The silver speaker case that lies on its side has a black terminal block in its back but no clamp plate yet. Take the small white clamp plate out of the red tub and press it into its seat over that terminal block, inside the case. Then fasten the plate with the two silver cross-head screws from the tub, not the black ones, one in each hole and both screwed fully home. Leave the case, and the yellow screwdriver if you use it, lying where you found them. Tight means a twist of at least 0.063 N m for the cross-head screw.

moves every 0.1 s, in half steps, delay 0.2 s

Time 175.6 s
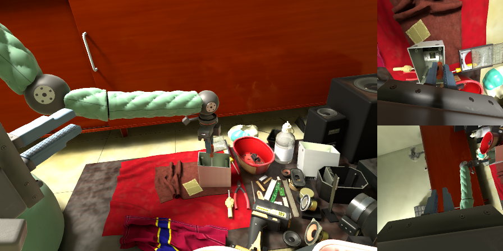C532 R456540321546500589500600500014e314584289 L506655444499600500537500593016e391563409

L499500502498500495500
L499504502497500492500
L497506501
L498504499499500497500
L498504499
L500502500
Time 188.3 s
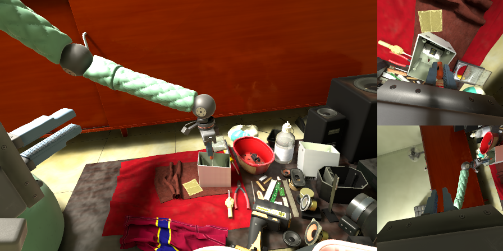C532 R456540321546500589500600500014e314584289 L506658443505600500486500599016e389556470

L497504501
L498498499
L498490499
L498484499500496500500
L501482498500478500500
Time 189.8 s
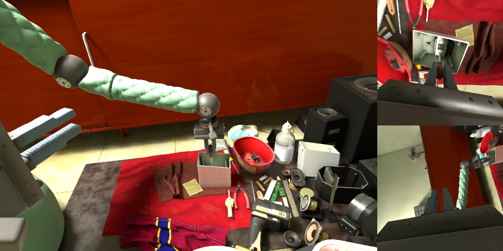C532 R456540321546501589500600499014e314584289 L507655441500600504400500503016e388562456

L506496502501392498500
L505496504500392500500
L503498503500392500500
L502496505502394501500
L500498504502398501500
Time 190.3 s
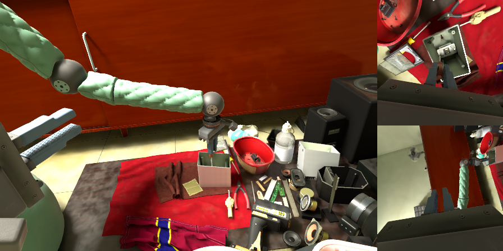C532 R456540321546500589500600500014e314584289 L509655442496600502444500417016e390563444

L499496506500414500500
L498496504501440498500
L499496502501466498500
L501498498500490500500
hold
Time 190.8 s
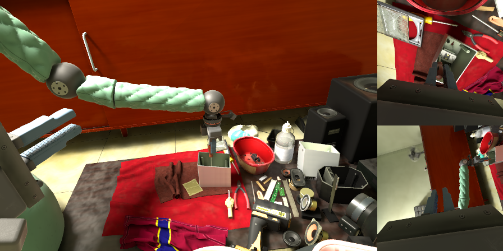C532 R456540321546500589500600500014e314584289 L509655443495600500516500401016e391564437

L499496502500500500500
hold
hold
hold
L502502501
L502506501
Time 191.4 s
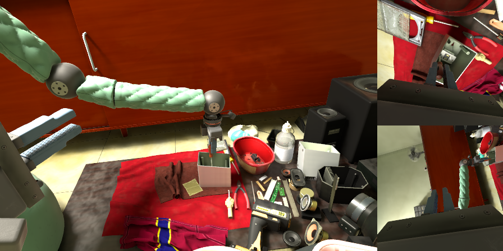C532 R456540321546500589500600500014e314584289 L509655443495600499517500402016e391564436

L502506501
L500504500
L500502500
L498502499
L498504499
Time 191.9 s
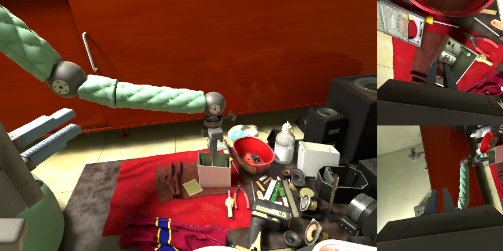C532 R456540321546500589500600500014e314584289 L510657444495600499517500402016e393563436

L500506500
L500512500
L498516499500504500500
L496516498499522497500
L494516498499544497500
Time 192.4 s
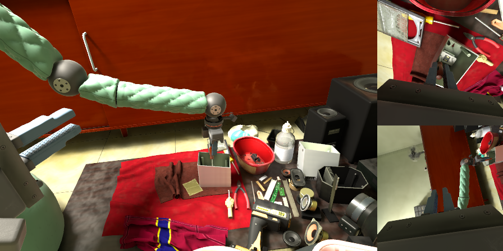C532 R456540321546500589500600500014e314584289 L510658443494600499517500401016e394562436

L493516495499574497500
L493516495499594497500
L491516496499604497500
L491516496499608497500
L491516496499606497500
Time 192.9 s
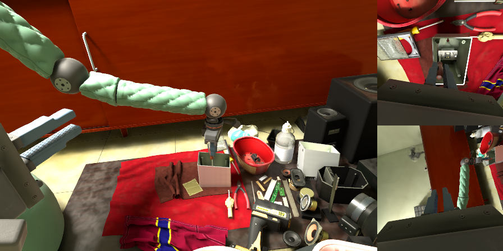C532 R456540321546500589500600500014e314584289 L510658442495600502459500409016e394561440

L490516498498608499500
L487516499498608499500
L488516502498606499500
L488516503499606497500
L489514504499606497500
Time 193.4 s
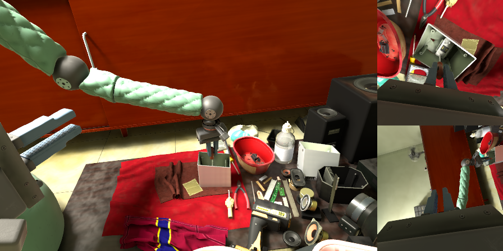C532 R456540321546500589500600500014e314584289 L508658441499600505401499484016e391562449

L489514506499608497500
L491516507501608498500
L492516508501608498500
L494514508500604500500e504488526
L494514508498588499500
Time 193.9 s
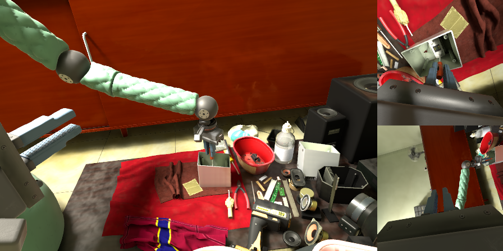C532 R456540321546500589500600500014e314584289 L506658442503600504431499572016e389560461

L495514507499564497500
L494514504501534498500
L497514503500514500500
hold
hold
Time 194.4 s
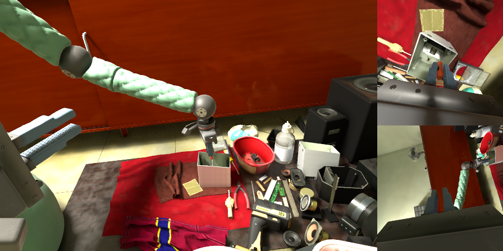C532 R456540321546500589500600500014e315584289 L506658443504600501482500598016e389557468

L495514502501500498500
hold
hold
L496506500
L496498500501500498500
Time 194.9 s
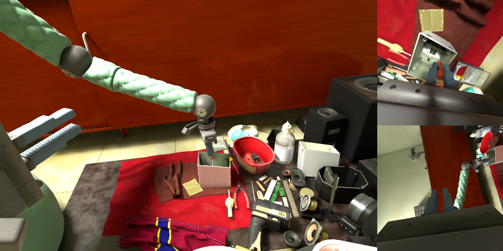C532 R456540321546500589500600500014e315584289 L506658443504600501482500598016e389557468

L496490500
L498482499501498498500
L501480498501480498500
L502486496500454500500
L500494496500426500500
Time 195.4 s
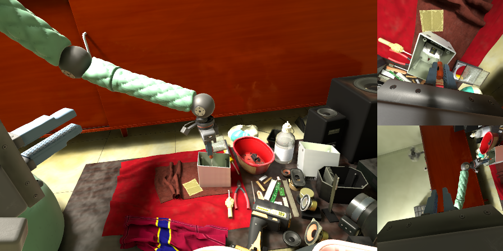C532 R456540321546501589500600499014e315584289 L506656443506600501480500598016e387558469

L502496494500406500500
L502498496500396500500
L504498495500392500500
L505496498502394501500
L506496496502394501500e515508439
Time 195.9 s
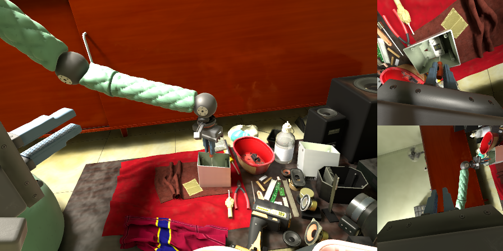C532 R456540321546501589500600499014e314584289 L506655442503600504417500555016e387561462

L505496498502394501500
L504498500503392499500
L507496503501392498500
L506496502500392500500
L505496504500394500500
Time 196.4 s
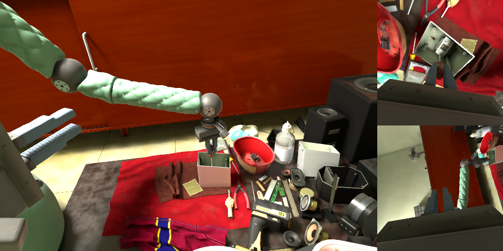C532 R456540321546500589500600500014e314584289 L508655441498600505408500460016e389563449

L502498505502392501500
L500498504502392501500
L502496505500396500500
L500496504501418498500
L498498504500438500500
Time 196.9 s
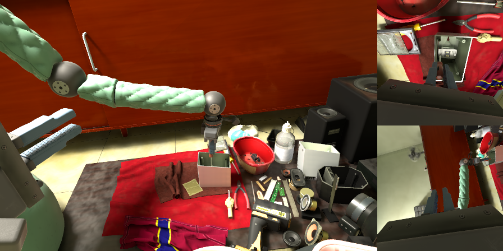C532 R456540321546500589500600500014e314584289 L509655442494600501483500402016e392563438

L497498501500466500500
hold
hold
hold
hold
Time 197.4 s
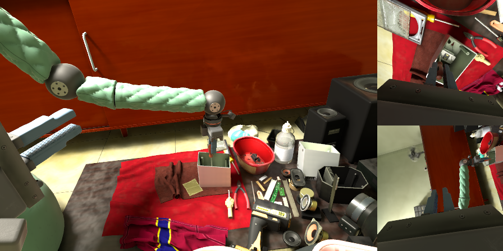C532 R456540321546500589500600500014e314584289 L509655443494600499521500402016e392564434

L501502503
L503508503
L501508503
L500504500
L500502500
hold
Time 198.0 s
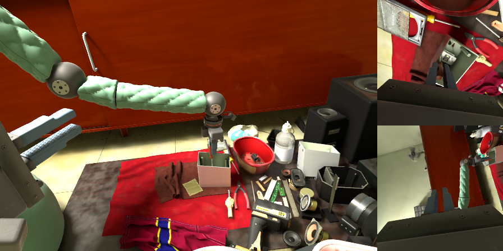C532 R456540321546500589500600500014e314584289 L509657444494600499521500402016e393563435

L498502499
L500506500
L500508500
L498512499500502500500
L496514498501512498500
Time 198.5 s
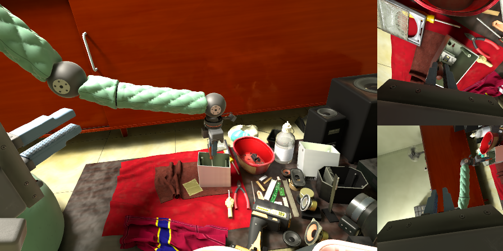C532 R456540321546500589500600500014e314584289 L509658444494600499521500402016e394562435

L496514498501524498500
L494514498499540497500
L495514496499554497500
L493514497499560497500
L493514497501560498500
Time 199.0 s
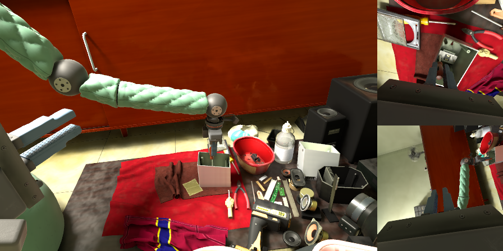C532 R456540321546500589500600500014e314584289 L510658443493600500499500400016e395561436

L493514497501550498500
L494514498500536500500
L496514500498520499500
hold
hold
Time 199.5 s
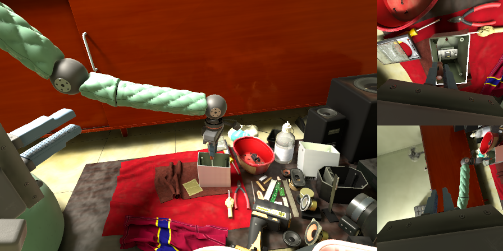C532 R456540321546500589500600500014e315584289 L510658442493600503458500409016e394561439

hold
L494514499501510498500
L492514499501522498500
L492514499501534498500
L492514499499544497500
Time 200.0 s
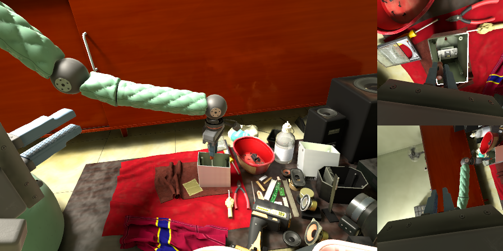C532 R456540321546500589500600500014e315584289 L509658442493600503453499412016e395561439

L492514499499548497500
L491514501501546498500
L491514501500540500500
L494514499500530500500
L494514499500516500500
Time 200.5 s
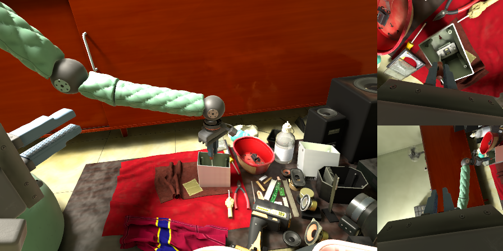C532 R456540321546500589500600500014e315584289 L509658442496600505423500436016e392562443

hold
hold
L496506500
L496496500
L498488499
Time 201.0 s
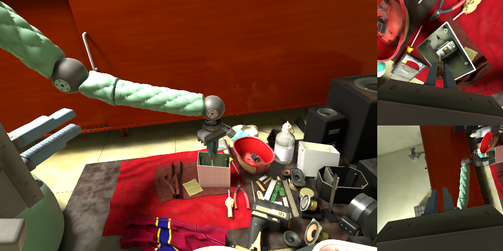C532 R456540321546500589500600500014e315584289 L509658442496600505418500443016e392562444

L498480499501498498500
L500478500500478500500
L502484501500454500500
L504488500500426500500
L502492496500404500500
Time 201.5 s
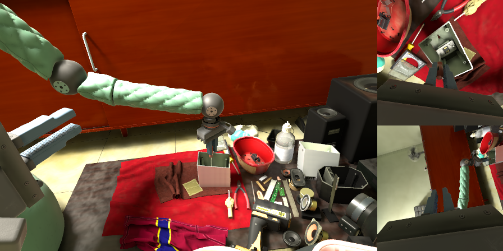C532 R456540321546500589500600500014e314584289 L508655442496600505424500435016e390564444

L501492494500394500500
L498492490500394500500
L496492489502392501500
L496494489502392501500
L496494489501390498500
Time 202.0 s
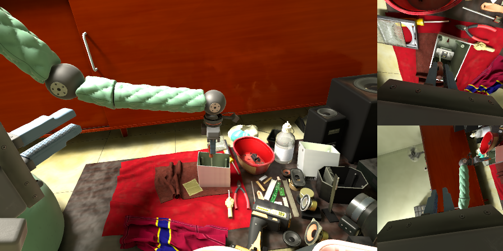C532 R456540321546500589500600500014e314584289 L509654440494600499504500400016e391564435

L494494489501390498500
L492496488500390500500
L492496488500392500500
L491498485500392500500
L490498483502392501500
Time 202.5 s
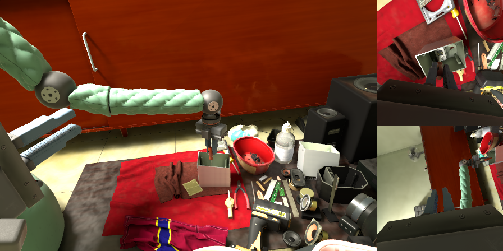C532 R456540321546500589500600500014e314584289 L507653437497600495586500450016e389566423

L490498483502392501500
L490500483500394500500
L492500483500398500500e488502473
L493500482502400501500e482510501
L493502486500406500500e483510510
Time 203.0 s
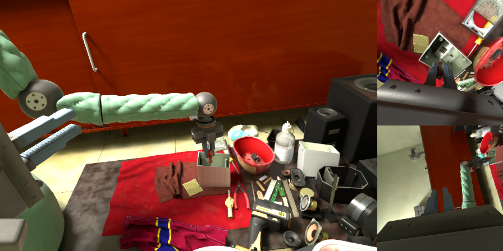C532 R456540321546500589500600500014e314584289 L505653433502600494589501545016e386566406

L496502485499406497500e486508507
L498500490501414498500e492504503
L497502492500428500500e497502501
L498500495498452499500
L498498499500476500500
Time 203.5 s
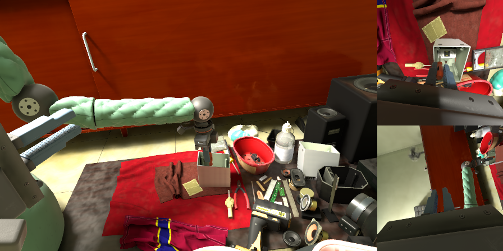C532 R456540321546500589500600500014e314584289 L504654429506600499526500596016e381569406

L500496500500494500500
hold
hold
L498498499500500500500
hold
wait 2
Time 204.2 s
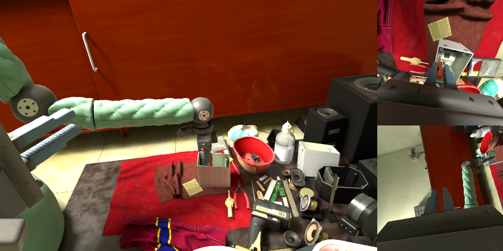C532 R456540321546500589500600500014e314584289 L504654429506600499511500599016e381569405

L501502503
L501506503
L500506500
L498502499
L500502500
L500504500
